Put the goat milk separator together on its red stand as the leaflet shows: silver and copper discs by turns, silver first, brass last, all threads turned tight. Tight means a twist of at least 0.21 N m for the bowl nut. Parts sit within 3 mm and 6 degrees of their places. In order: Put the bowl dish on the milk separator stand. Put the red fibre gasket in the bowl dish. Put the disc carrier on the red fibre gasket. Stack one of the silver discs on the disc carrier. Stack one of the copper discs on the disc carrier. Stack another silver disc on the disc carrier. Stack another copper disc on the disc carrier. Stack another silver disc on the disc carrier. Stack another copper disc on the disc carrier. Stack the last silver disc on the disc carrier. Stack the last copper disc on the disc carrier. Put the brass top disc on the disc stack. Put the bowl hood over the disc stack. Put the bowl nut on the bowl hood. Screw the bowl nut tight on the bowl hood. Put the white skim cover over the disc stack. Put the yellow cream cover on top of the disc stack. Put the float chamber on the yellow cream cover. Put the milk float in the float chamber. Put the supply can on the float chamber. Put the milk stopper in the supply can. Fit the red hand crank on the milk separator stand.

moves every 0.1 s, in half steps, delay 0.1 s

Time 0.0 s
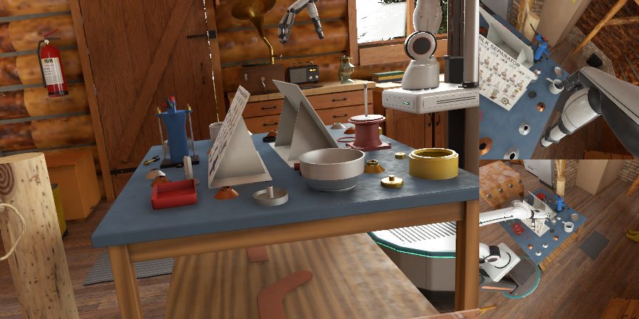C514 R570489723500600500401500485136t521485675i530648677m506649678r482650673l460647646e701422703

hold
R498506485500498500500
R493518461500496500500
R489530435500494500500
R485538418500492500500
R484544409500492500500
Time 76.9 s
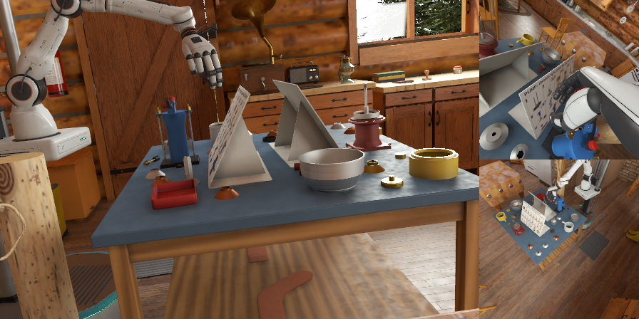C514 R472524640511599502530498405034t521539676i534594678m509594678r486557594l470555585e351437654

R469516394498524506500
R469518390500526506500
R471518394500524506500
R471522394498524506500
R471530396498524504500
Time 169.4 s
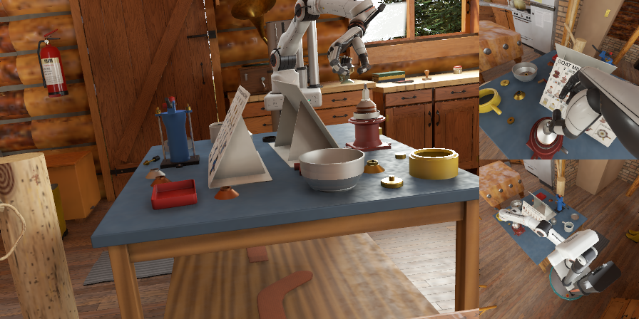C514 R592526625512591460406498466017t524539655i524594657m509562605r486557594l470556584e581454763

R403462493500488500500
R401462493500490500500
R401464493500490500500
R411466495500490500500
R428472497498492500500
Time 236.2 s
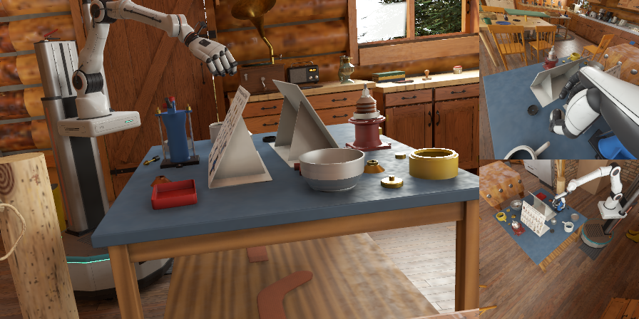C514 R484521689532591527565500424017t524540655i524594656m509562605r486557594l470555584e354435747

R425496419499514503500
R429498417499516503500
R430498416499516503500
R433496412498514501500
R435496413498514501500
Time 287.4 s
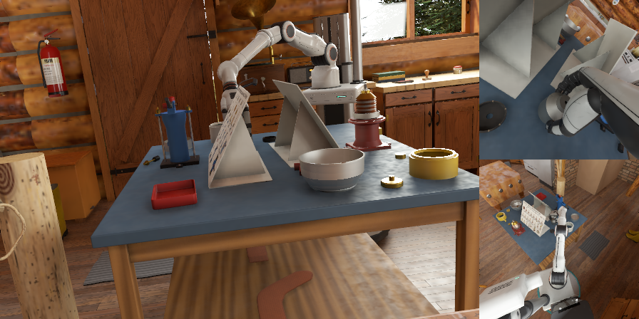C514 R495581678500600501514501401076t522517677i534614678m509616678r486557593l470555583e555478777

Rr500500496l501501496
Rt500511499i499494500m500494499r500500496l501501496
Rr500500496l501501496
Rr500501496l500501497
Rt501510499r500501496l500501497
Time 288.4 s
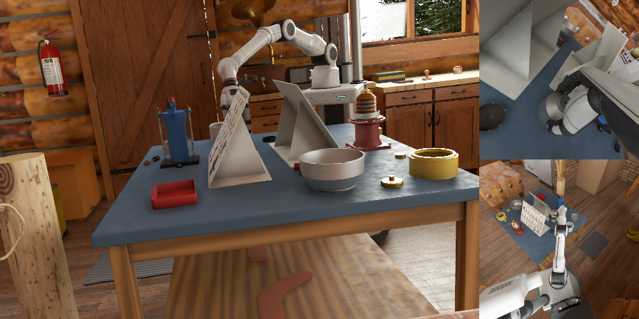C514 R496576678500600500514501401075t522517676i534613678m509615678r486558581l469559573e556476777

R526408540
R533410548500498500500
R537410553r499502499
R537408553502498499500
R539408552504498499500
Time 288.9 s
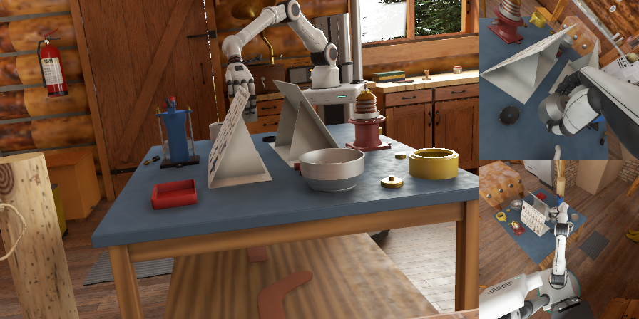C514 R505549691498600499515499401075t522517676i534612678m509615678r485561580l469560572e567450790

R540408550503496497500
R544408549
R546410544
R553412537504496499500
R563412530
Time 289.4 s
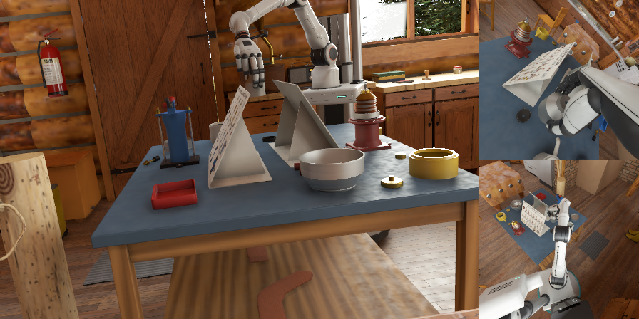C514 R517525703498600499518500402075t522517676i534612678m509615678r485561580l469560572e580434803

R575422515504496499500
R584434499502496499500
R591450482501496497500
R592466467501496497500
R589492451501496497500
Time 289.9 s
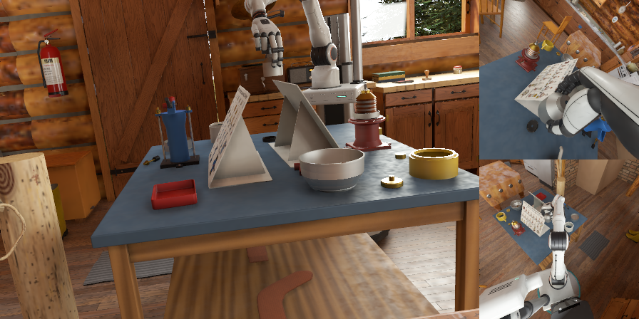C514 R537510701498600500520500402075t522517676i534612678m509615678r485561580l469560572e592428810

R580514442501496497500
R568524445
R551520458498498501500
R528508478
hold
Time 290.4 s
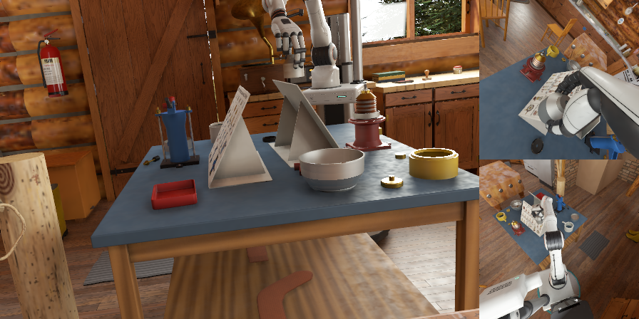C514 R555514687498600501523502403075t522517676i534612678m509615678r485561580l469560572e596428805

hold
hold
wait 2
R499498503
hold
R499498503
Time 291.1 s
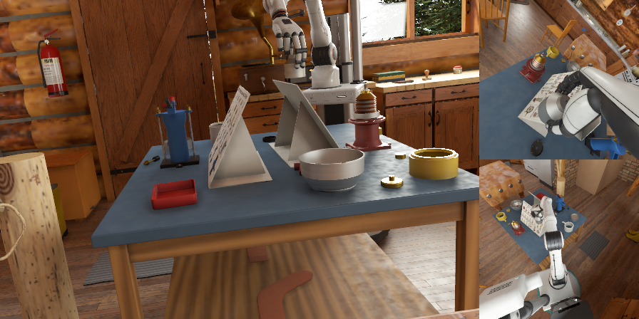C514 R555515687499600500523501403075t522517676i534612678m509615678r485561580l469560572e596428805

hold
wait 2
B499504498
B496512494
B493521489
B491529485
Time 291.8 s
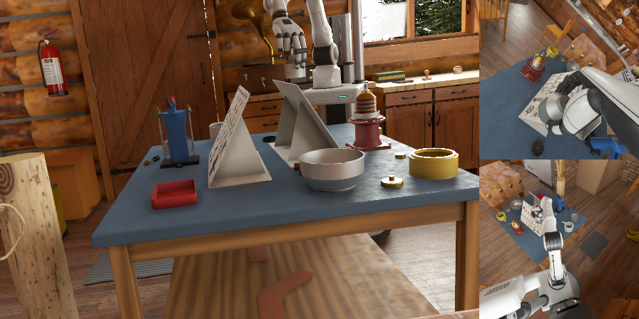C514 R557515688499600500521501402075t522517676i534612678m509615678r485561580l469560572e600428805

B489536481
B487542478
B485549474
B483555471
B482559469
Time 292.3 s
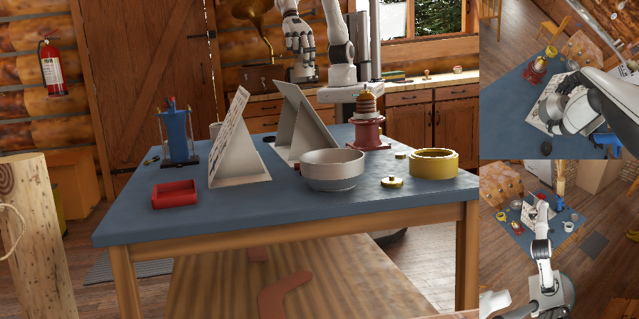C514 R568515691499600500512501401075t522517676i534612678m509615678r485561580l469560572e622428803

B481563467
B481565466
B481566465
B480567464
B480565466
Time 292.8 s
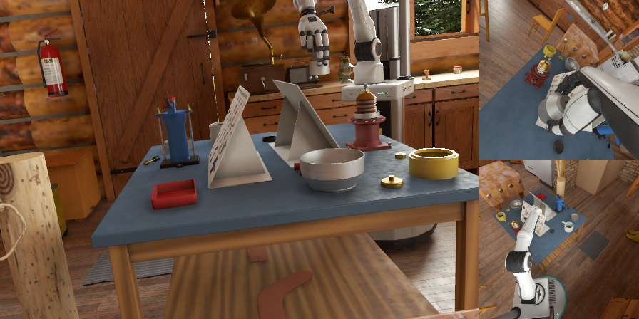C514 R583515693499600501501501400075t522517676i534612678m509615678r485561580l469560572e646428799

B481563467
B482559469
B483555471
B485551473
B486545476
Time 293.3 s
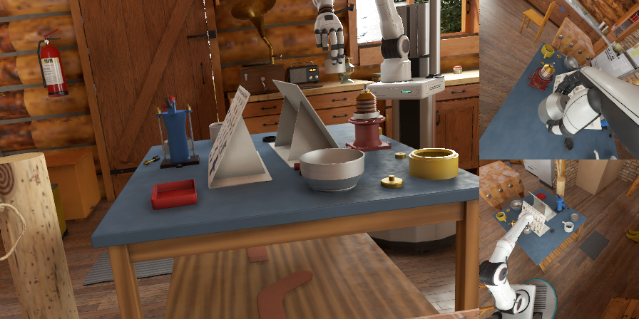C514 R599515693499600501489501401075t522517676i534612678m509615678r485561580l469560572e675428790

B488539479
B490531484
B493522488
B496514492
B499507496
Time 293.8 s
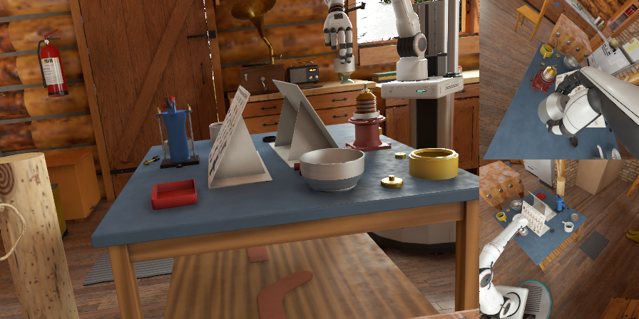C514 R607514692499600501482501402075t522517676i534612678m509615678r485561580l469560572e691428783

B505505497
B515511494
B526520489
B536527485
B542532482
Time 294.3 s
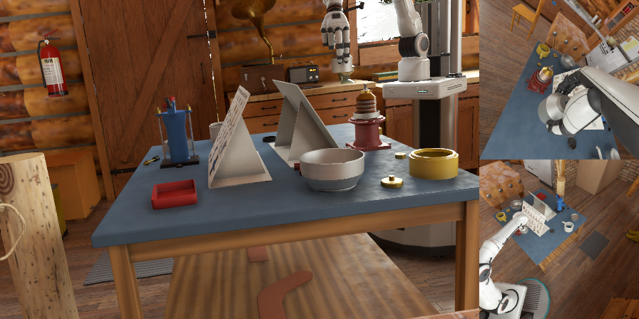C514 R601514684499600500479500402075t522517676i534612678m509615678r485561580l469560572e688428772

R500498500501500499500 B546535480
B547536480
B545534481
B540530483
R502496504 B532524487
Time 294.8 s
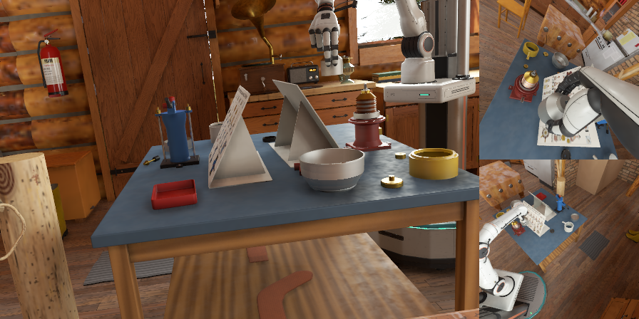C514 R586515663500600501472501404075t522517676i534612678m509615678r485561580l469560572e679429745

B521516491
B509507495
hold
hold
hold
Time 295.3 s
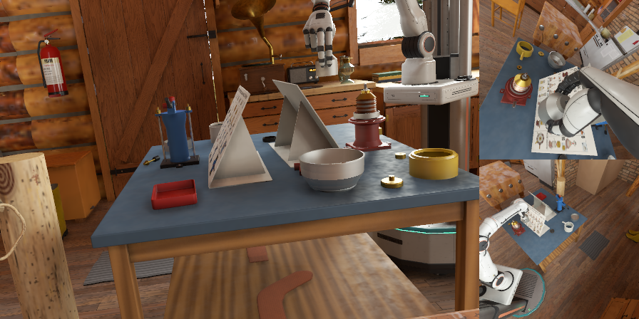C514 R582514659500600501470501405075t522517676i534612678m509615678r485561580l469560572e677428739

hold
hold
hold
R517498483500498500500
R534498463500496500500
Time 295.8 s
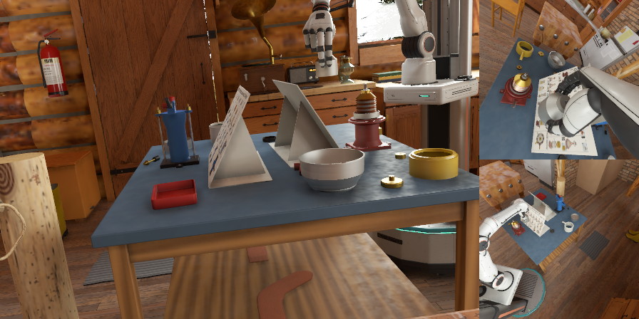C514 R582515659500600501470501405075t522517676i534612678m509615678r485561580l469560572e677429739

R548500444500496500500
R557500433499494502500
R561500429499494502500
R564500429500494500500
R561504429498494499500
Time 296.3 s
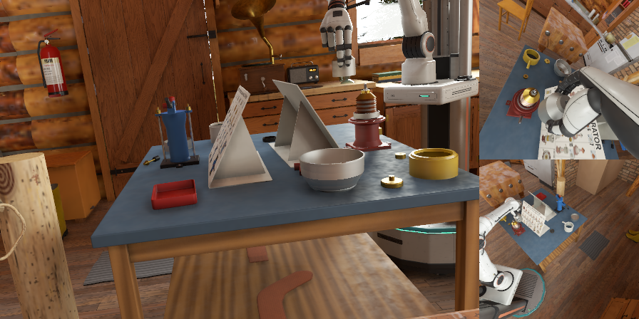C514 R598515639499600502475502403075t522517676i534612678m509615678r485561580l469560572e681428734

R557510433497494500500
R543514453497494500500
R529514469
R514508483
R508504494
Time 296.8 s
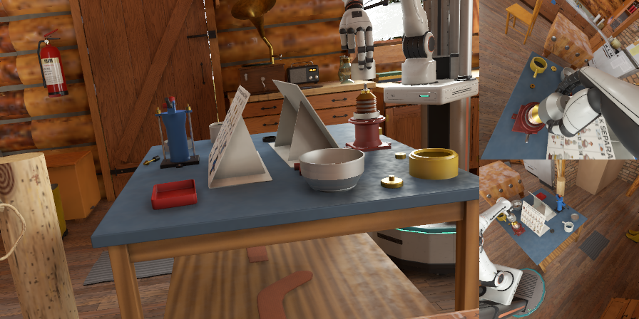C514 R608519627499600501479501402075t522517676i534612678m509615678r485561580l469560572e682429730

R506500500
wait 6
R500496503
hold
Rt501511500i498495500
hold
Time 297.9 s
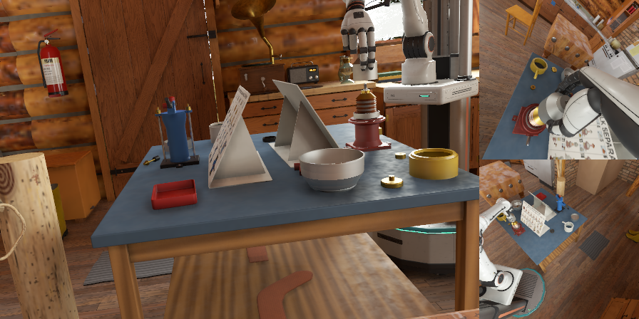C514 R608520626500600501479501402075t522517676i534612678m509615678r485561580l469560572e682429730

hold
R500520503
R500546503500500503500
R500576503
R502586501
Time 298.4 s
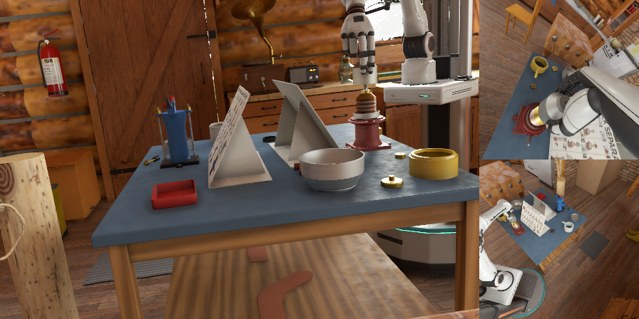C514 R608527626499600501479501402075t522518677i533613678m509615678r485561580l469560572e680430728

R500584503
R500568503
R500546503
R502530504t499510499i500494499m501495499
R500510503
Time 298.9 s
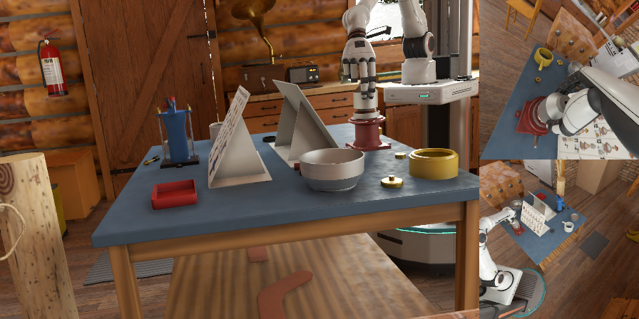C514 R608545626499600501479501402075t522518677i533613678m509615678r485561580l469560572e676433724

hold
hold
hold
R502510501
R502518501
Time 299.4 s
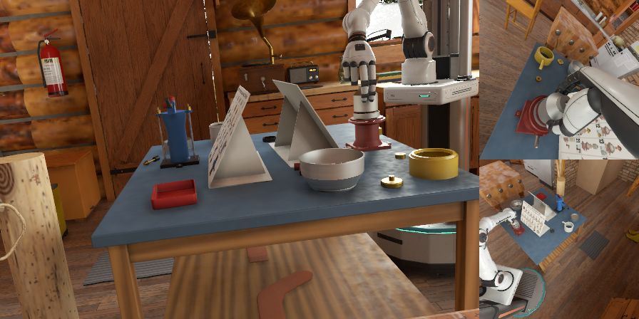C514 R608547626498600501479501402075t521517677i533612678m510615678r485561580l469560572e676434723

R502514501
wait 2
R500500503t501508500i499497500m500496500
Rt500503500i500499500m500499500
Rt500499500i500501500m500501500
Rt500499500i500501500m500501500
Rt500498500i500502500m500502500
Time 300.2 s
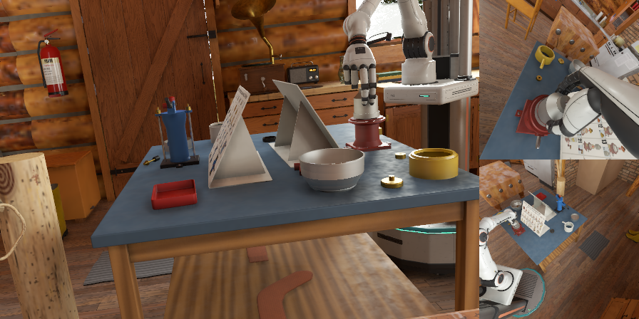C514 R608549626498600501479501402077t521516677i533613678m510616678r485561580l469560572e675434723

Rt500498500i500502500m500503500
Rt500495500i500507500m500505500r500499502l500499502
Ri500507500m500505500r500500505l500500504
Rr500498505l500499505
Rm499501500r500497509l502497508
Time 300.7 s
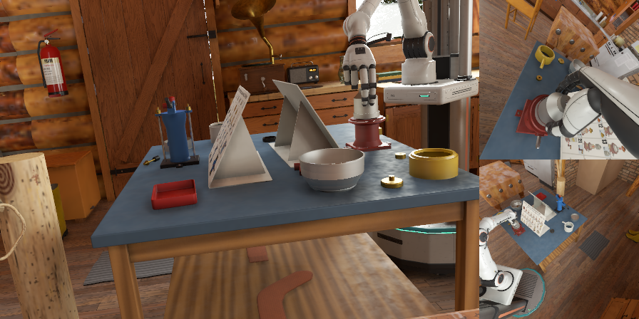C514 R608550626498600501479501402089t521511677i533621678m510622678r485560583l468559576e675434723

Rl502497505
Rr500499506l501498504
Rt500501500l500500502
Rr500500502l500500502
hold
